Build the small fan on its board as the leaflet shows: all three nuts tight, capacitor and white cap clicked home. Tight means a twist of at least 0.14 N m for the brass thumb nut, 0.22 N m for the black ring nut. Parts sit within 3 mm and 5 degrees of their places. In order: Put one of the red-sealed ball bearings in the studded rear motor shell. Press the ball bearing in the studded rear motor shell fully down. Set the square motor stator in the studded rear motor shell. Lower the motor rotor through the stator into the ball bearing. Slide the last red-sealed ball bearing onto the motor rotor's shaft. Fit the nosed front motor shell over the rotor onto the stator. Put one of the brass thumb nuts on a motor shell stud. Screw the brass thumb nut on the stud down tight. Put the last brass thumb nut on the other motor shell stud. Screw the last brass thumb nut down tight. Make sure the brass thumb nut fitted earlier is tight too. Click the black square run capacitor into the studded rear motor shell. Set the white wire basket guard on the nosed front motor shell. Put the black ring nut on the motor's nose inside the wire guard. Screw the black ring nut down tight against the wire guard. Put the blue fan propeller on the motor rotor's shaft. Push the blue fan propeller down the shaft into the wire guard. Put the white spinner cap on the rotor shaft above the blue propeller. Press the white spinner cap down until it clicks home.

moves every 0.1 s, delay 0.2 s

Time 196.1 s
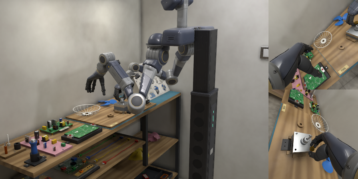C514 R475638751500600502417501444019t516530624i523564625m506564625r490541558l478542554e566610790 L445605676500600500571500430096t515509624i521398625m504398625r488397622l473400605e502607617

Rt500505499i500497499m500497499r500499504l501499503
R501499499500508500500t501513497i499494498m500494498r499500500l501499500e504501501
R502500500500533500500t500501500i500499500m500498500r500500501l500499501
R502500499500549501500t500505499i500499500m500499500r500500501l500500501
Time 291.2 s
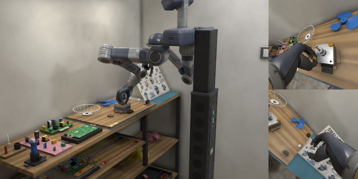C514 R522605796500600500406500534029t515525624i524569625m506569625r490541566l479539559e600610793 L480638728500600500598500483011t516466624i524440625m506440624r490460560l479460554e459546675

L501499499501525500500t500496499i500502500m500502500r500500501
L501499500501502500500t500501500i500499500m500499500l500500501
L501499501500478500500t500502500i500498500m500498500
L501500501500461500500t500502500i500498500m500497500e501527526
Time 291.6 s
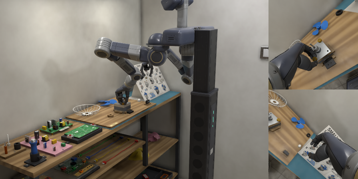C514 R522605796500600500406500534029t515525624i524569625m506569625r490541566l479539559e600610793 L480638728500600500579500438012t516466624i524439625m507440625r490460559l478460553e458540666

L501500500500454500500i500498500m500498500e505530532
L501500499500451500500
L501500498500451500500e508528525
L501500498499452500500
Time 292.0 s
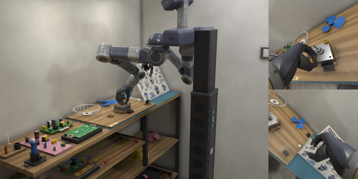C514 R522605796500600500406500534029t515525624i524569625m506569625r490541566l479539559e600610793 L480638729500600500600500491018t516470624i524437625m507437625r490460560l478460554e459554678

L501499499499453500500t499501500i500499500m500499500r500500502l500500502e509525517
L501500498499457500500t499497500i500503500m500503500r500500506l501501505e507516513
L501500499500475500500t499495499i499502500m500502500
L501499499500498500500t500498500i500502500m500502500
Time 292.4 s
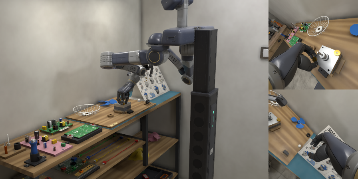C514 R522605796500600500406500534029t515525624i524569625m506569625r490541566l479539559e600610792 L480638729501600500584500554018t516470624i524436625m507436625r490460560l478460555e462562684

L500500498500522500500t501495499i499502499m500502499e497488497
L500500499501540500500t501488496i499507498m499506498r500500498l500499498
L500499499501546500500t501480493i498510497m499508497r500500497l500500497e493476487
L500499499500547500500m500508497
